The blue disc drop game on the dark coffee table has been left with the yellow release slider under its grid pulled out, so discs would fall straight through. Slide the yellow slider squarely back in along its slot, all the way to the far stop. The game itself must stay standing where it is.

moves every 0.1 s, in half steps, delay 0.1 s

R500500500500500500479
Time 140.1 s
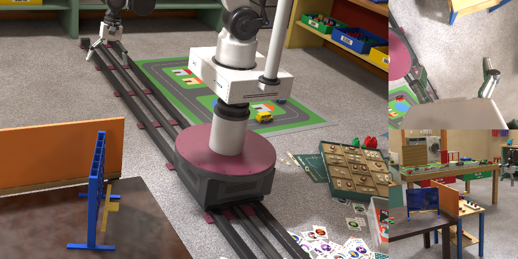C528 R439687724493599486406489469126e522539751

R508500493
R520502482501502503460
R537502464500502504468
R553504445500504507460
R565504427501504510500
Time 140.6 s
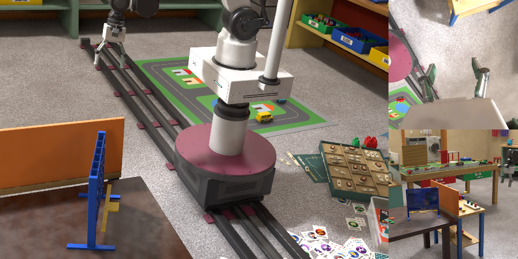C528 R443688721491599486406487470081e524538750

R575504411500506512468
R576504401497506512500
R573506394496506511465
R570506391494504510500
R565508388492504509470
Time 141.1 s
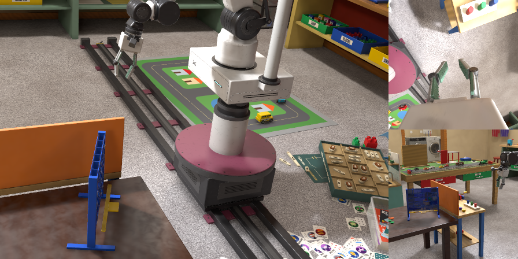C528 R459689701482597486406479474023e532536744

R561508387491504508500
R557508385490504506500
R554508383490504501500
R553508381489504498500
R550510379490502497500
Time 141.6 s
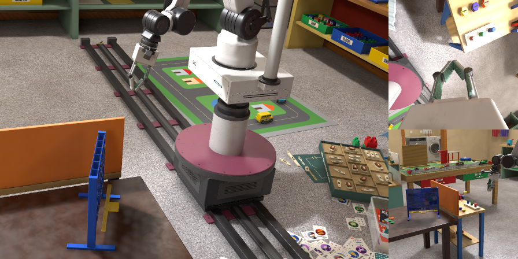C528 R472690677477595481406473479000e536537735

R545510378490502497500
R542510379493504496500
R538512379492504498500
R536512378496504500500
R535514377496504502500
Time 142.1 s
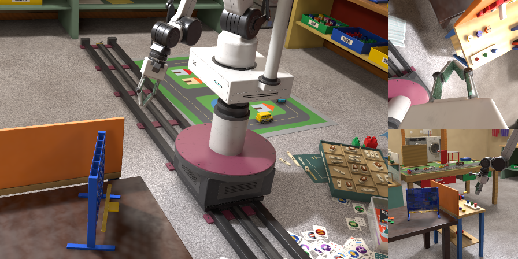C528 R482693651478595477405473483000e537540722

R531514375497504505500
R531514375499506506500
R527516374499506509500
R525516373503506511500
R522518374506506510500
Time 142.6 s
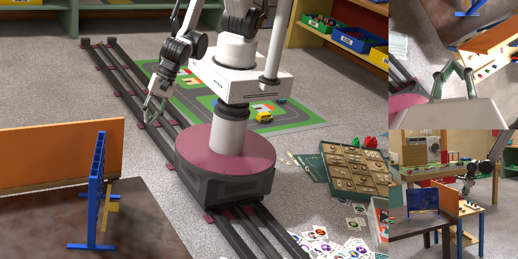C528 R489696624473593477406469487000e540547707

R519518375507506511500
R516522377508508509500
R514524376510508510500
R509526376511508509500
R508528375511508509500
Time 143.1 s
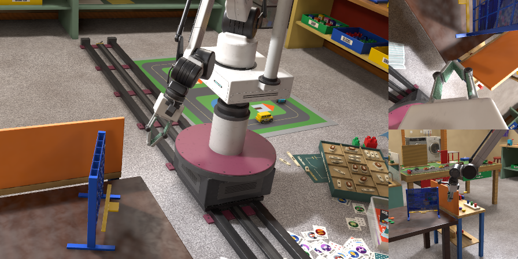C528 R493700597464592485408463489000e543559690

R505532376510508506500
R501536378510506506500
R498542381509506505500
R493548385507506504500
R490554395503506502500
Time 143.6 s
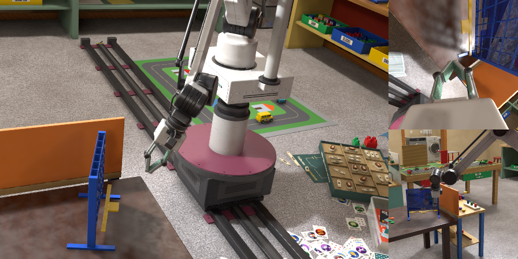C528 R494708571460591495409459491000e544578672

R483558409
R479558432
R477554452498502499500
R479544472
R483534486
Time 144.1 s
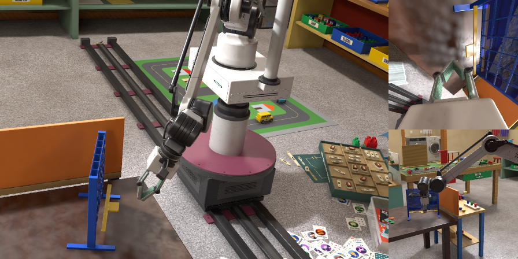C528 R490720554459591498409459493000e542600661

R489522496
hold
hold
hold
R494514499
R485530498
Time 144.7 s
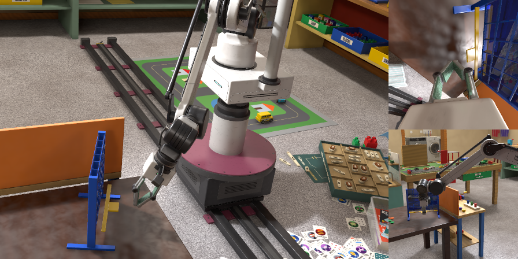C528 R488723553459591497409459494000e541605659

R476544498
R469546498499500502500
R466540499
R463528500
R466516499
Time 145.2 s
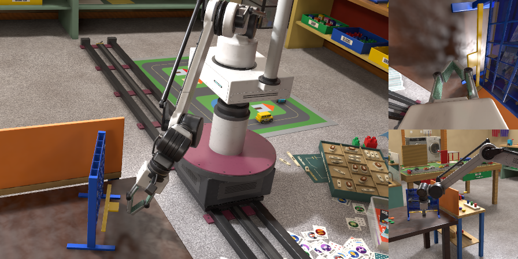C528 R483731553459591497409459494000e538612658

R469506498
R473502498
R473500498
R473500498
R473500498
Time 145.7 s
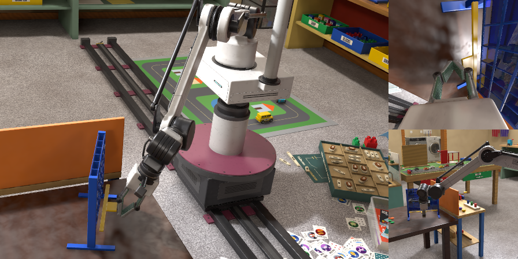C528 R477733552459591497409459494000e535616658

R475500499
R479500500
R484500500
R488500500
hold
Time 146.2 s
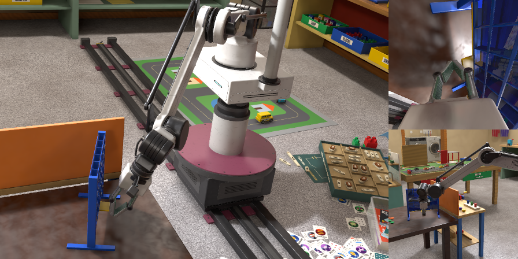C528 R472733552459591497409459494000e533618658

hold
R498500499
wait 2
R513496501
R530490501500500500525
R554474503
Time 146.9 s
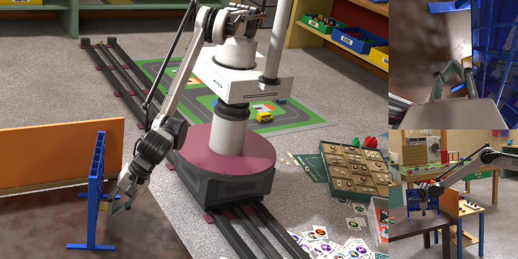C528 R471733552459591497409459494000e533618658

R570456503500500500540
R579430504500500500540
R579414504500500500540
R572408503500500500540
R561412503501500498540
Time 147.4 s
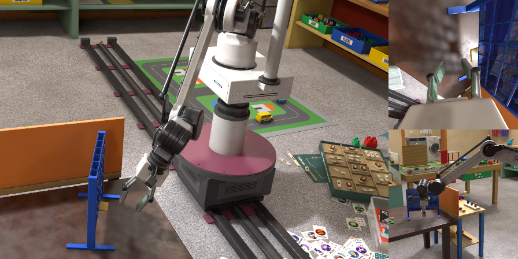C528 R485722553459591497409458494050e540605660

R547426502501500498540
R531444502501502498540
R518468501500500500533
hold
hold
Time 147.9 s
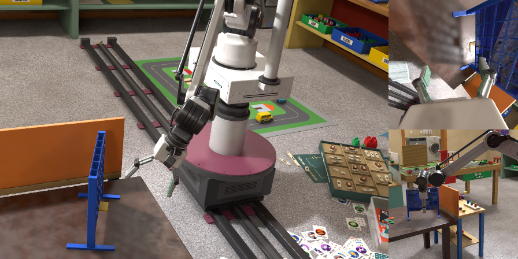C528 R495708554459591497409459494121e545593663

hold
hold
hold
hold
hold
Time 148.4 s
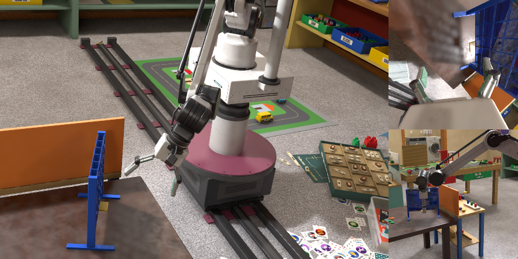C528 R495707553459591497409459494126e545593663

hold
hold
hold
hold
hold
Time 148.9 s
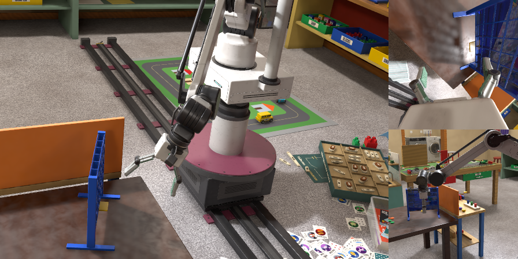C528 R495707553459591497409459494126e545593663

done
